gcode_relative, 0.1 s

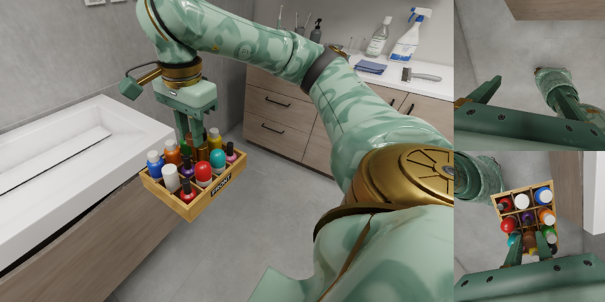R 427 -286 1017, -1 -1 -100, 100 2 -1, 26. L 364 317 996, 0 1 -100, -18 -98 -1, 110. Base. Head -52 42. Camera 161 -66 1284, 46 -58 -67, -78 -62 0

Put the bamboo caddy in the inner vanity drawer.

T1 G91 G1 X0.0 Y0.0 Z0.0 A0.0 B0.0 C0.0 S0.0
M100 (base) 5.6 0.2 1.0
